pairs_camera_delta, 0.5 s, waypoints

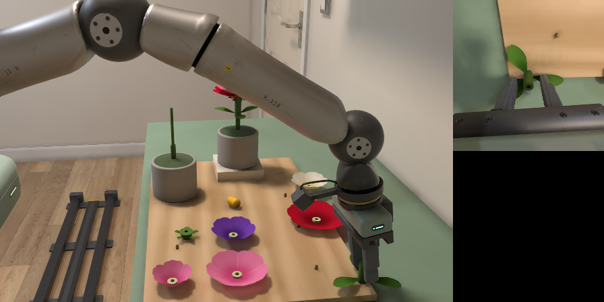R 219 182 761, 17 90 40, -19 -37 91, 36. Base. Camera 1275, 0 -93 -37

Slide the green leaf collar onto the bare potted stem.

position x=-1 y=-6 z=-3 grip=-24 | base forward=+0 left=+0 turn_left=+0.0
